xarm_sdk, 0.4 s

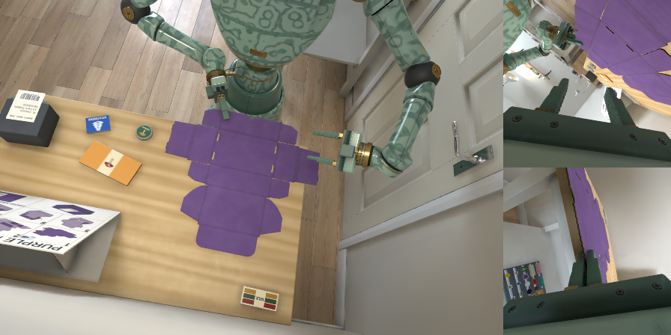R 374 -52 13, 86 46 -22, 24 1 97, 3. L 477 225 155, -14 -91 -38, 89 5 -45, 60. Base. Camera 933 38 948, -40 3 -92, -21 97 13
right.set_servo_cartesian([374.3, -51.8, 13.0, 102.5, -5.7, 116.9])
right.set_gripper_position(21)
left.set_servo_cartesian([477.1, 224.6, 154.5, -129.9, 54.0, 137.0])
left.set_gripper_position(463)
base.move(0.0, 0.0, 0.0)

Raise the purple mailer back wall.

right.set_servo_cartesian([361.4, -51.3, 31.8, 128.1, -16.6, 112.5])
right.set_gripper_position(0)
left.set_servo_cartesian([477.3, 224.6, 154.3, -129.9, 53.9, 137.0])
base.move(-0.1, 0.0, 0.0)
